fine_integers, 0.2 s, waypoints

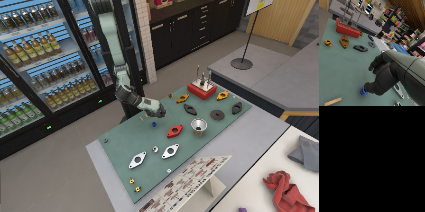R 514 136 939, -1 11 -99, 33 94 10, 42, tips 20 26 149, 31 87 150, 8 87 150, -14 49 79. Base. Camera 1157 55 1685, -68 12 -72, 27 96 -10
51379,13583,93894,-5230,-30686,-1720,4226,1995,2561,14863,3093,8699,14973,832,8696,15009,-1353,4877,7941,0,0,0

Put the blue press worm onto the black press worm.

52107,11224,92764,-6415,-30497,-1666,4233,2003,2557,14865,3090,8702,14970,829,8699,15005,-1352,4877,7951,8,0,-2
